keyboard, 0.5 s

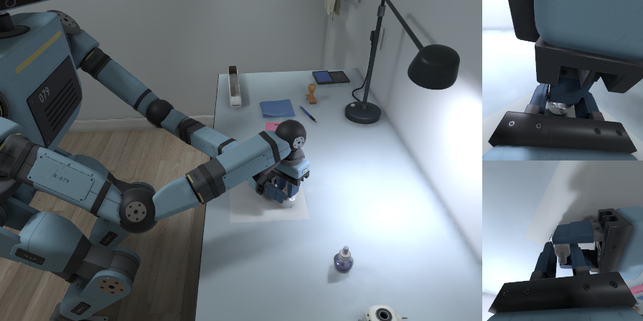R 101 680 756, 0 100 0, -72 0 69, 25. L 97 696 759, 70 15 -70, -71 0 -71, 44. Camera 739, -2 61 79, 100 4 0

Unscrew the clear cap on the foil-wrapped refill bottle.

R> q3 z11 L> x6
